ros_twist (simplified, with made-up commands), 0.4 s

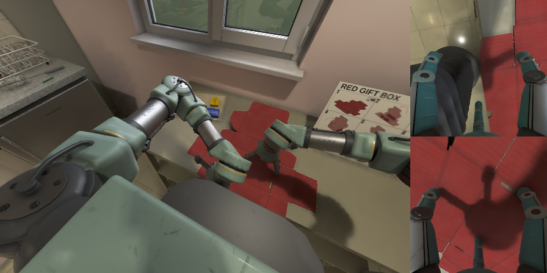R 499 -36 26, 25 1 -97, -97 -1 -25, 142, tips 0 -82 146, 72 41 146, -71 40 147. L 287 114 28, 5 26 -96, 93 33 14, 142, tips 0 82 147, 71 -41 147, -71 -41 147. Base. Head 27 52. Camera 90 35 596, 55 29 -78, 46 -89 0

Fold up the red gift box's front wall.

right_twist: {linear: {x: 0.000, y: 0.000, z: 0.000}, angular: {x: 0.00, y: 0.00, z: 0.00}}
right_gripper: {position: 0.142}
right_thumb: {thumb_x: 0.000, thumb_y: 0.000, thumb_z: 0.000}
right_index: {index_x: -0.005, index_y: 0.001, index_z: 0.004}
right_middle: {middle_x: 0.000, middle_y: 0.000, middle_z: 0.000}
left_twist: {linear: {x: 0.054, y: 0.004, z: -0.021}, angular: {x: 0.10, y: -0.14, z: -0.05}}
left_gripper: {position: 0.142}
left_thumb: {thumb_x: 0.000, thumb_y: 0.000, thumb_z: 0.000}
left_index: {index_x: 0.000, index_y: 0.000, index_z: 0.000}
left_middle: {middle_x: 0.000, middle_y: 0.000, middle_z: 0.000}
cmd_vel: {linear: {x: 0.000, y: 0.000}, angular: {z: 0.000}}
head: {pan: 0.00, tilt: 0.00}
